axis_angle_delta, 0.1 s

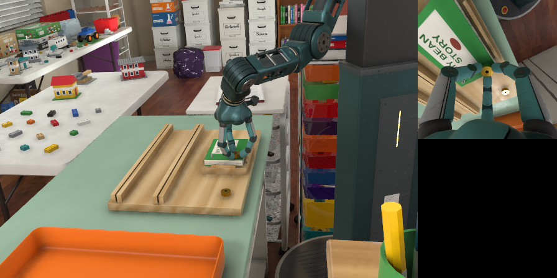R -58 408 842, 0 0 -100, -100 -5 0, 20, tips 0 -20 151, 16 9 152, -15 8 152. Base. Camera -1093 686 1340, 90 -18 -39, -23 -97 -8

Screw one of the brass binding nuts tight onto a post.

position: 0.1 0.0 0.0; rotation: -0.01 0.02 -1.00 1.6; gripper: 2.1; thumb: 0.0 -0.1 0.0; index: 0.1 0.0 0.0; middle: -0.1 0.1 0.0
base: 0.0 0.0 0.0
